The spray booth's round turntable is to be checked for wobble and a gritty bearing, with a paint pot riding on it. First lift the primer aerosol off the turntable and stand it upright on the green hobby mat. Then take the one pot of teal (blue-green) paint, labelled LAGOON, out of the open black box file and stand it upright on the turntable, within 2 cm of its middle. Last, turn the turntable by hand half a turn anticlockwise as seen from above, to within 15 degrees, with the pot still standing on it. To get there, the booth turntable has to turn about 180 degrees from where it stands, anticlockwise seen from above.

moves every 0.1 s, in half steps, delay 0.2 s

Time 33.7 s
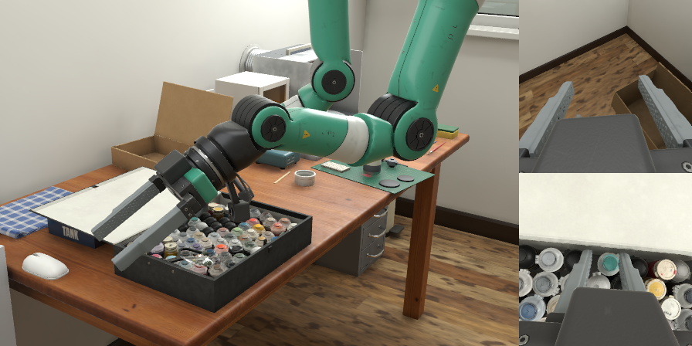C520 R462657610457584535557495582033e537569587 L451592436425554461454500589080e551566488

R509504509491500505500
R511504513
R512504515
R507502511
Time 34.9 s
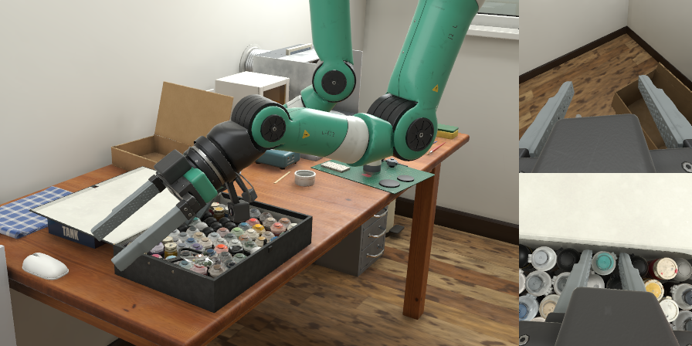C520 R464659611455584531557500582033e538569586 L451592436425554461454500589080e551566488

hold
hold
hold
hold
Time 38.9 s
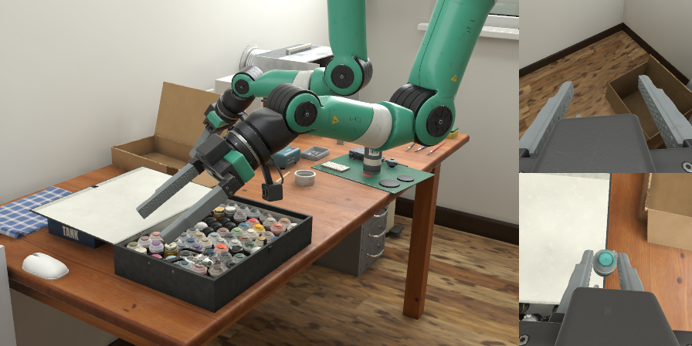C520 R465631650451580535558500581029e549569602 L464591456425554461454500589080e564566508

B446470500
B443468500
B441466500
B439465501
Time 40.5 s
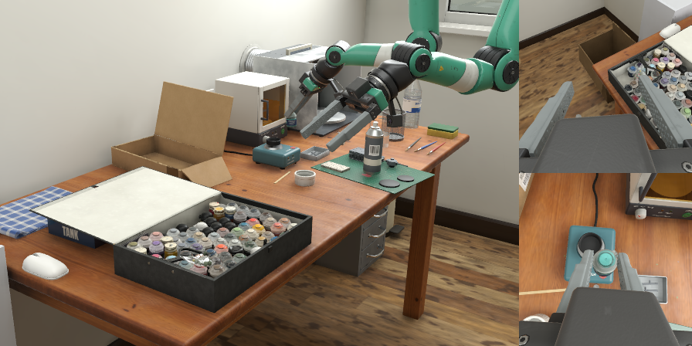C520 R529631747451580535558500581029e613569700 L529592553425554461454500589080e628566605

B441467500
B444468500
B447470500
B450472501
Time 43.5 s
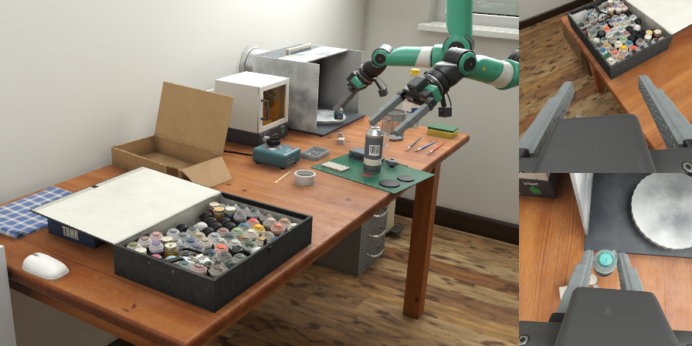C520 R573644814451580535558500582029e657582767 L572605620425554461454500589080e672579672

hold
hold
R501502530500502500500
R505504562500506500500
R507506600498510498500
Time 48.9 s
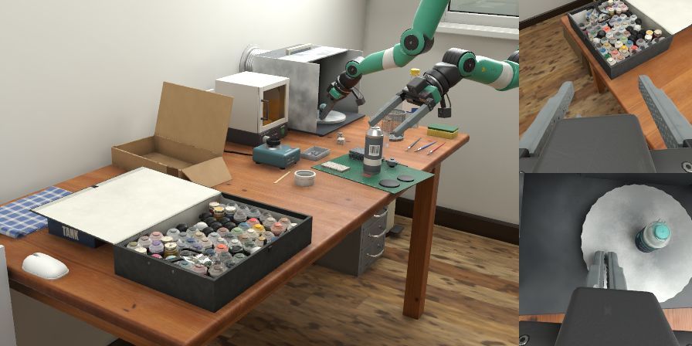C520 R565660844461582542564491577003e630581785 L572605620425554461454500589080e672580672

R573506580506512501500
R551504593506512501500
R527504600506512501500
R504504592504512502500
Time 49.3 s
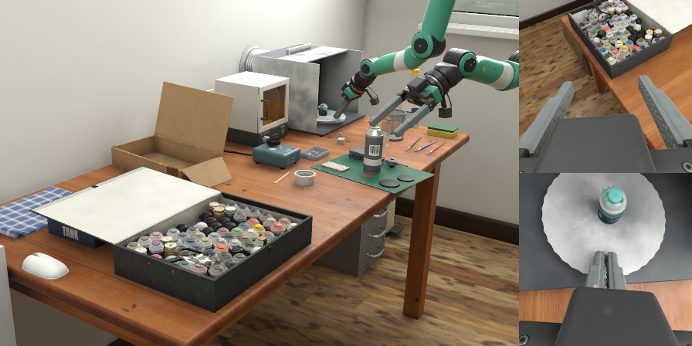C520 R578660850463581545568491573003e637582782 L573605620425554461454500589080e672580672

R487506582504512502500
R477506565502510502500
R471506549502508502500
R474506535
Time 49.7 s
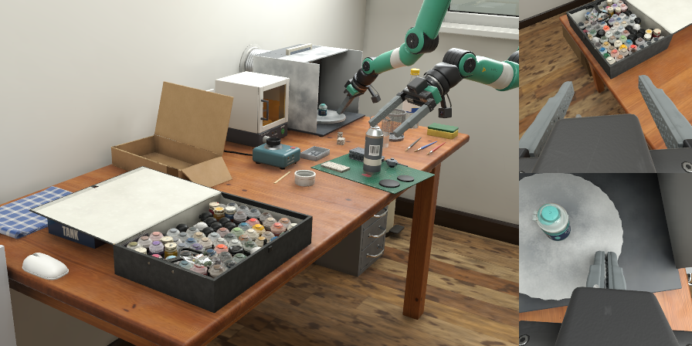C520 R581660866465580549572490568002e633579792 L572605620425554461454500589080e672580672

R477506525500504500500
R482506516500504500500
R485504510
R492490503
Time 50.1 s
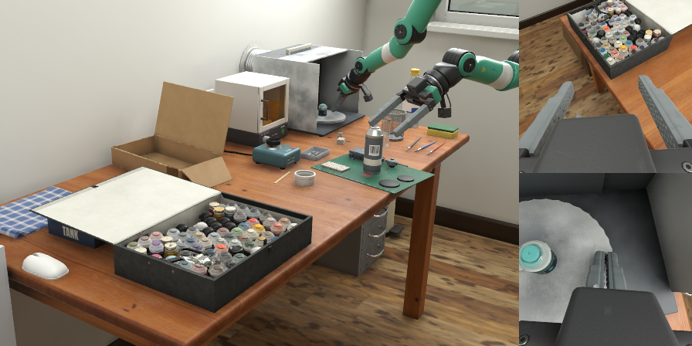C520 R577660873465578552575490566003e626574802 L572605620425554461454500589080e672580672

R502474496
R513458476498496502500
R523448455494492505500
R536446430491488507500
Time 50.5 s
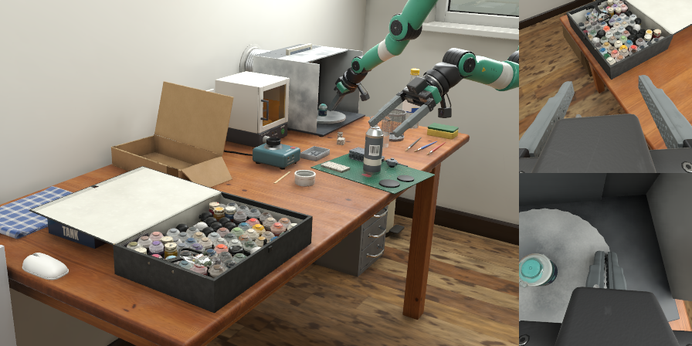C520 R575659875466578552576490565003e624573804 L572605620425554461454500589080e672580672

R542446411489484509500
R539452413489484509500
R532460426491486507500
R521474451494490505500
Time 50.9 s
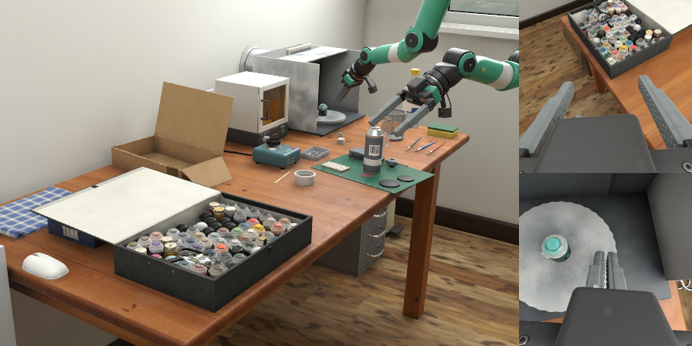C520 R580651866461579547572495569003e635580789 L572605620425554461454500589080e672580672

hold
hold
hold
hold
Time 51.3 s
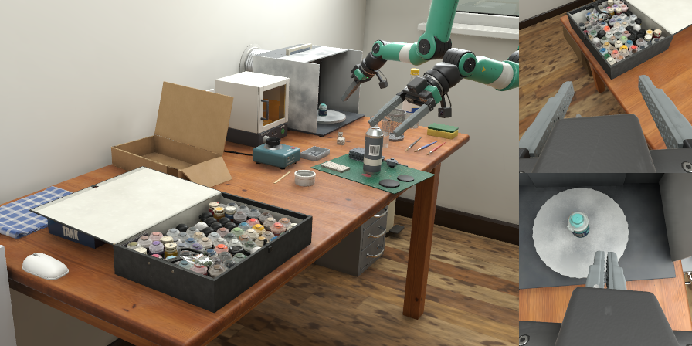C520 R584646856456580541568500573003e642583780 L572605620425554461454500589080e672580672

R515490490502500504540
R532482478505500506540
R549474466507500509540
R554472464509500509540
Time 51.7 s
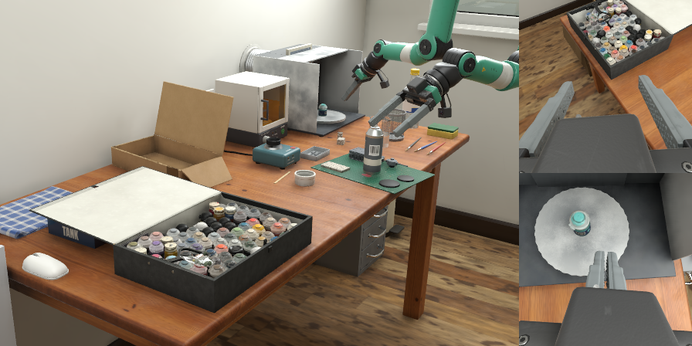C520 R585645855455579542568500574010e642583779 L572605620425554461454500589080e672580672

R551472466509500511540
R543476471509500509534
R528484481
R515490490
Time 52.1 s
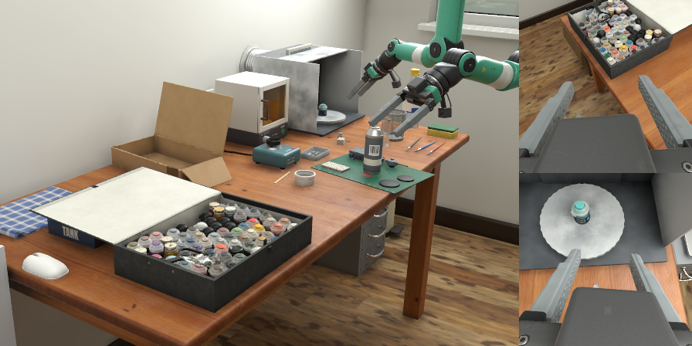C520 R593641850451575545568500574067e648583769 L572605620425554461454500589080e672580672

hold
hold
hold
hold
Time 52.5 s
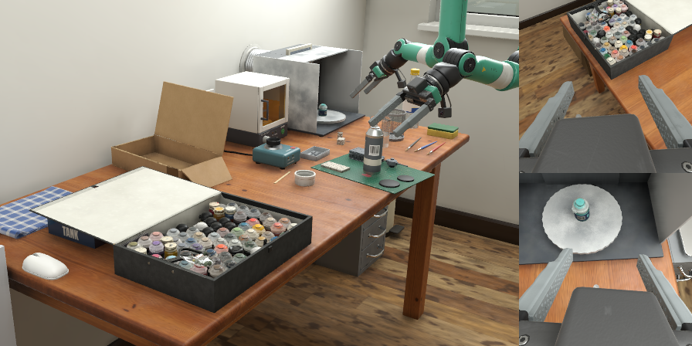C520 R596639848450573546568500573080e650583764 L572605620425554461454500589080e672580672

hold
hold
hold
hold
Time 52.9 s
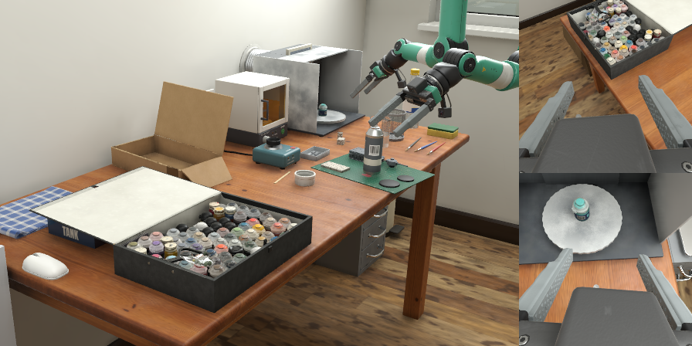C520 R596639848450573546568500573080e650583764 L572605620425554461454500589080e672580672

hold
hold
hold
hold
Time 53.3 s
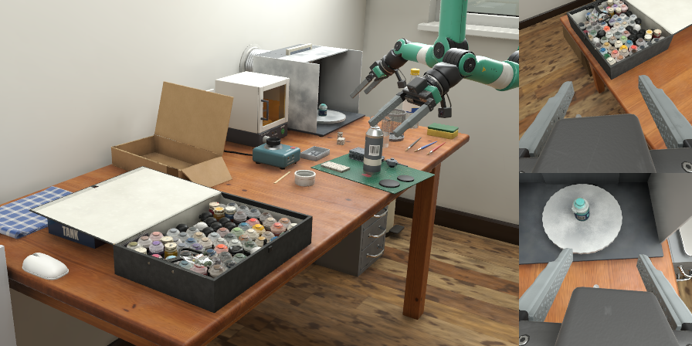C520 R596639848450573546568500573080e650583764 L572605620425554461454500589080e672580672

done
